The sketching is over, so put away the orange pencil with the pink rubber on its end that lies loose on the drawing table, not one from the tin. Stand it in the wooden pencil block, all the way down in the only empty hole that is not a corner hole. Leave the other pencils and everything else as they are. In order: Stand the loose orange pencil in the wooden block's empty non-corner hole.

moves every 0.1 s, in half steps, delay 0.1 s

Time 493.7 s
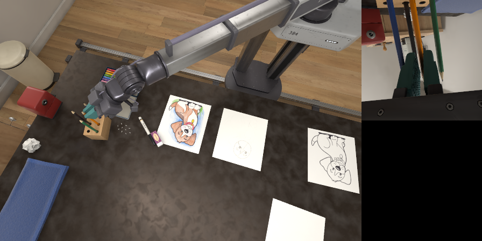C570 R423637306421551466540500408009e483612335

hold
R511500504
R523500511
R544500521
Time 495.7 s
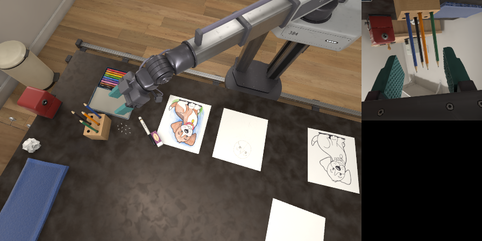C570 R444637315421552466540501408056e503612345

hold
hold
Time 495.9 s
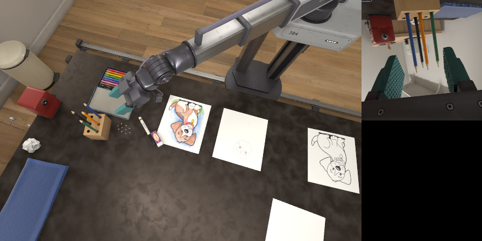C570 R444637315421552466540501408056e503612345

done
